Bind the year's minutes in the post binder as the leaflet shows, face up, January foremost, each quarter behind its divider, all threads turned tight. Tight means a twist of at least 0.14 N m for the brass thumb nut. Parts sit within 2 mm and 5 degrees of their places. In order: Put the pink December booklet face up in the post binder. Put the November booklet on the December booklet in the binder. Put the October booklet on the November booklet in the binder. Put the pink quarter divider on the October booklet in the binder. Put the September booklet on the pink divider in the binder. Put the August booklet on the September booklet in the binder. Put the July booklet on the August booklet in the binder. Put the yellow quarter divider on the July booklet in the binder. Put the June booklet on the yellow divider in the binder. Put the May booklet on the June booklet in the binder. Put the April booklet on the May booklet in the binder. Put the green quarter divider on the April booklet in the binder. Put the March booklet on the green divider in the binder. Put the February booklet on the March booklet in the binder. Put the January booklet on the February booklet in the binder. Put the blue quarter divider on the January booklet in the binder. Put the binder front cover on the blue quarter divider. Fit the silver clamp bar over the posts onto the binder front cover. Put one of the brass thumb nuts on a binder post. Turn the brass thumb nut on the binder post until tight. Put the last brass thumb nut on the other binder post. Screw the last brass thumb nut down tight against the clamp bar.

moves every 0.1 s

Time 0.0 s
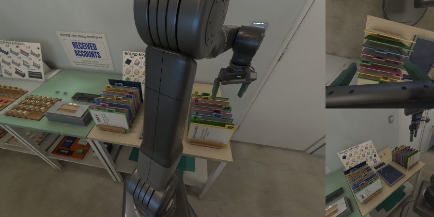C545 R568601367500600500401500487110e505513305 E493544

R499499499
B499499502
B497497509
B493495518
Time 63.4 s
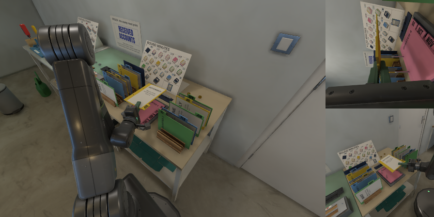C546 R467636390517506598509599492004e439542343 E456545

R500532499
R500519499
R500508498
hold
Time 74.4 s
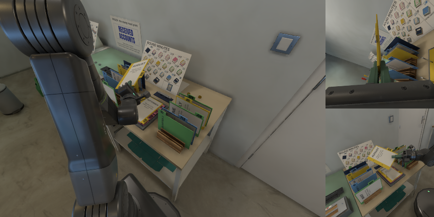C546 R457609402486502599547588505004e451521317 E456545

R515538476498521525500
R515541480498516520500
R514542483499511514500
R512543488500507508500
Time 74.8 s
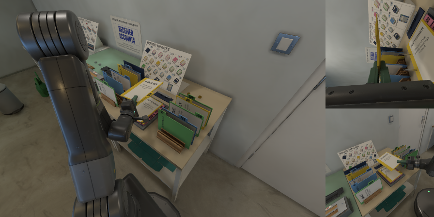C546 R465628392514506599513599492004e441532332 E456545

R509542492500503504500
R506536495
R503529496
R501518498
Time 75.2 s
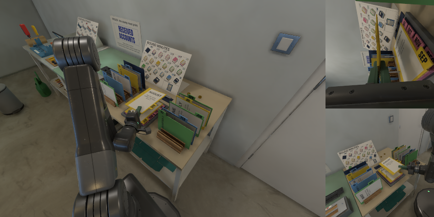C546 R467643389517507598510599492004e437551351 E456545

R500509499
hold
hold
hold
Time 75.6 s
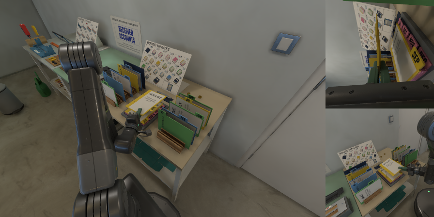C546 R468646389517507598510599492004e437554353 E456545

R498499501501500500500
R496499503
R493499506
R491499508
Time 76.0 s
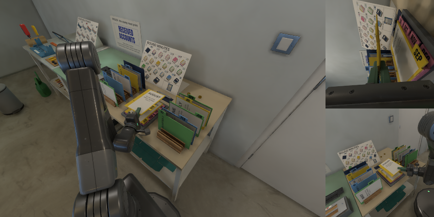C546 R465646391517506598509599492004e435553352 E456545

R491499508
R492500507500499500500
R495501504
R498503501
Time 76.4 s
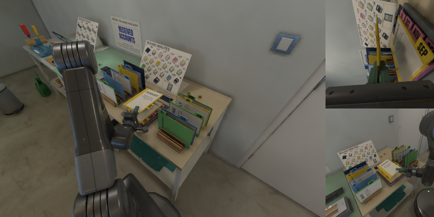C546 R463647394516506598509599492004e433553351 E456545

R499504500
R500504499
R500505498
R500504499
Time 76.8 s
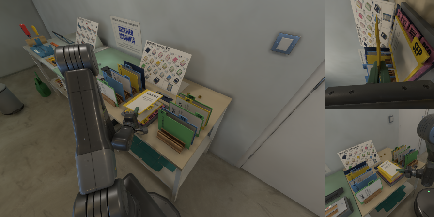C546 R463649394516507598509599492004e433555353 E456545

R500502499
R500501499
hold
hold
hold
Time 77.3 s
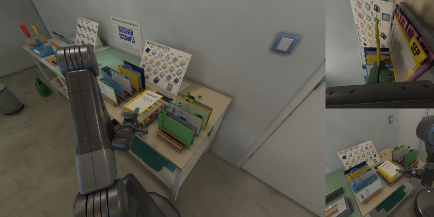C546 R463650394516507598509599492004e432557354 E456545

R500502499
R500507499
R500512499
R500514499
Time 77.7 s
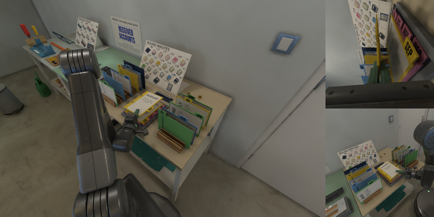C546 R463654394516506598509599492004e432560356 E456545

R500512498
R500509498500500500526
R500504499
hold
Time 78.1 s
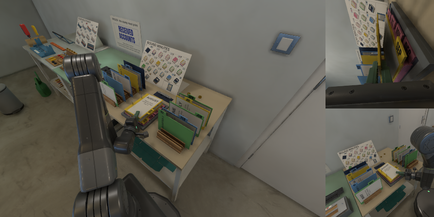C546 R463657394516507598509599492019e431566359 E456545

hold
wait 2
R500499498
R501499494
R502499489
